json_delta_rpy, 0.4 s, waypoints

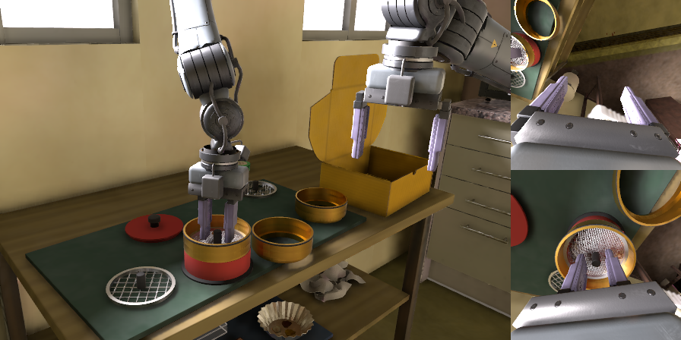R 412 -311 76, 8 2 -100, -23 97 0, 34. L 391 -29 265, 0 0 -100, 0 100 0, 94. Camera 1025 59 444, -85 -41 -33, -45 89 3

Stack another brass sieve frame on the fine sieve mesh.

{"right": {"position": {"x": 0.7, "y": -0.5, "z": 7.9}, "rotation": {"roll": 0.0, "pitch": -0.1, "yaw": 0.0}}, "left": {"position": {"x": -0.1, "y": -0.2, "z": 0.0}, "rotation": {"roll": 0.0, "pitch": 0.0, "yaw": -0.1}}}
